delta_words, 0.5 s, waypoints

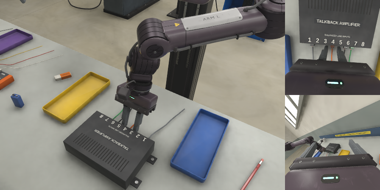R -321 255 756, 22 7 -97, -89 43 -17, 110. L -19 535 444, -16 95 -26, -84 0 54, 30. Camera 566, 2 68 74, 100 -3 0

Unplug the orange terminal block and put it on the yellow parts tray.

R right 0 tipaway 0 L right 2 down 2 near 1 tipaway 0
